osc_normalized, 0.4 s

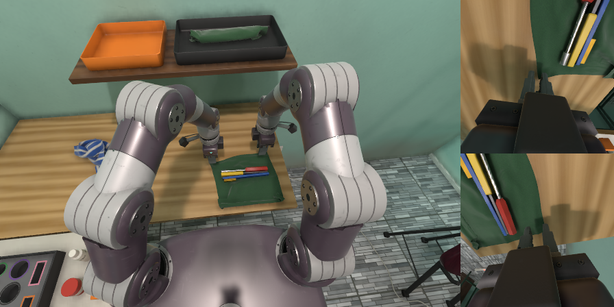R 451 -173 817, 1 0 -100, 100 0 1, 23. L 439 21 798, -1 0 -100, -100 4 1, 14. Base. Head -6 56. Camera 13 -8 1460, 55 -5 -83, -10 -100 0

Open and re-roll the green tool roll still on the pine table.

[0.000, 0.000, 0.000, 0.000, 0.000, 0.000, 0.50, 0.010, -0.216, 0.087, 0.007, 0.000, 0.271, 0.51, 0.000, 0.000, 0.000, 0.000, 0.000]
